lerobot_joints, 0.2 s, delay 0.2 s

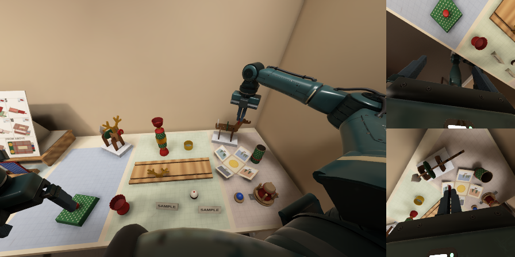R joints 87 67 -81 83 89 -96 -111, 483 -441 214, 0 1 -100, -80 -60 0, 4. L joints 85 67 -78 130 -87 97 -116, 340 247 218, 0 0 -100, 0 -100 0, 110. Torso joints 422. Base. Head -24 39. Camera 108 -34 561, 71 -31 -63, -40 -92 0
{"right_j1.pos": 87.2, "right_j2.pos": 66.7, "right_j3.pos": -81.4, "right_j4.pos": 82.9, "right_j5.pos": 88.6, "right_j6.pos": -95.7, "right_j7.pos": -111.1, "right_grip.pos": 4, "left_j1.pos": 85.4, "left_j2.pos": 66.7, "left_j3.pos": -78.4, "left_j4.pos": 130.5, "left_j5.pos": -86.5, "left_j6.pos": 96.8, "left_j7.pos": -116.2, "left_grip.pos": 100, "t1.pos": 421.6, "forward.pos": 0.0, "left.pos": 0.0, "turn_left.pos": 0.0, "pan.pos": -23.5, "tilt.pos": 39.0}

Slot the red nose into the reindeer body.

{"right_j1.pos": 87.6, "right_j2.pos": 65.3, "right_j3.pos": -80.1, "right_j4.pos": 66.0, "right_j5.pos": 85.8, "right_j6.pos": -96.8, "right_j7.pos": -139.1, "right_grip.pos": 0, "left_j1.pos": 85.4, "left_j2.pos": 66.7, "left_j3.pos": -78.3, "left_j4.pos": 130.5, "left_j5.pos": -86.5, "left_j6.pos": 96.8, "left_j7.pos": -116.2, "left_grip.pos": 100, "t1.pos": 421.5, "forward.pos": -0.2, "left.pos": 0.0, "turn_left.pos": 0.0, "pan.pos": -23.5, "tilt.pos": 39.0}
